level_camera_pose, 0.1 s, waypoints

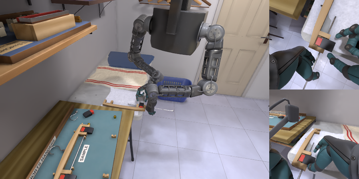R 83 712 911, -6 87 -49, -99 1 15, 29, tips 15 16 125, 15 77 125, 6 44 74, -10 40 66. L 173 751 870, 47 65 59, 44 -76 48, 32, tips 15 -24 124, 21 -70 125, 4 -71 125, -12 -71 122. Base. Camera 1500, 2 56 83, 100 -4 0
R521678478494587451401501515029t500500500i500500500m500500500r500500500 L543688467547565559544424548032t500500500i500500500m500500500r500500500 B500500500

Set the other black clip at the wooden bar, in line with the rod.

R500665465515592464408500462029r500501498 L545679461546566560545425549031
